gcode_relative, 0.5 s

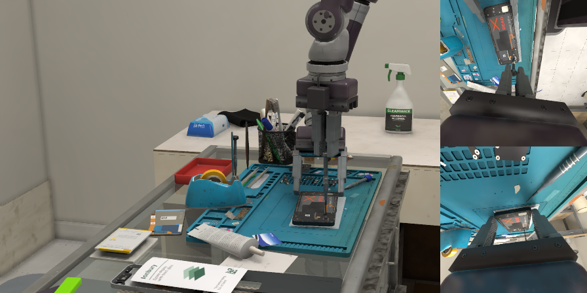R 402 74 25, -8 59 -80, -99 -14 0, 74. L 364 191 141, 0 0 -100, -98 22 -1, 14. Base. Camera 121 1414 486, 33 -91 -26, -94 -33 -3

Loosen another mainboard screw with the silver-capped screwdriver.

T1 G91 G1 X0.0 Y0.0 Z0.0 A0.0 B0.0 C0.0 S68.0
T2 G91 G1 X0.2 Y0.1 Z-0.8 A0.1 B-0.2 C-57.7 S0.0
